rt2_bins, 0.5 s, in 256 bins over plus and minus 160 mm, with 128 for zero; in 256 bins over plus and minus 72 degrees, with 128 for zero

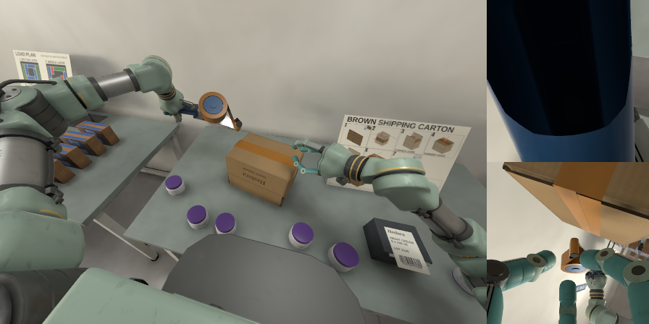R 515 -55 251, 59 72 -36, -75 66 8, 28, tips 0 -22 147, 19 11 147, -19 11 146. L 643 437 239, 49 23 -84, -73 -42 -54, 27, tips 0 1 136, -34 21 69, 21 12 88. Base. Head 14 45. Camera 105 21 591, 68 17 -71, 25 -97 0

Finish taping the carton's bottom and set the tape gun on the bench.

0 128 93 116 161 172 137 204 128 128 128 128 128 128 128 128 128 102 106 74 122 165 167 234 128 128 128 128 128 128 128 128 128 128 128 128 128 128
